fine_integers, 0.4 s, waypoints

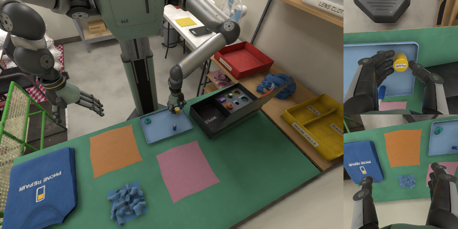R 515 -325 355, 0 0 -100, 0 100 0, 126, tips 0 -75 145, 23 74 147, 0 74 147, -23 74 147. L 388 125 40, 0 7 -100, 8 99 7, 32, tips 0 26 145, 23 -22 147, 0 -24 147, -23 -22 146. Base. Camera 955 -128 820, -55 21 -81, 35 94 0
51469,-32525,35548,-30,31412,59,12610,0,-7531,14509,2303,7365,14673,0,7364,14673,-2303,7364,14673,38842,12469,4043,-1265,-31364,-1137,3225,0,2576,14475,2303,-2167,14666,0,-2419,14689,-2303,-2247,14629,0,0,0

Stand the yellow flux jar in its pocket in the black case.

51475,-32538,35541,-31,31412,54,12610,0,-7528,14510,2303,7360,14675,0,7360,14675,-2303,7360,14675,38827,12458,4052,-1252,-31377,-1158,1455,0,1099,14034,2303,-1368,14368,0,-1243,14376,-2303,-1545,14430,1,3,-3
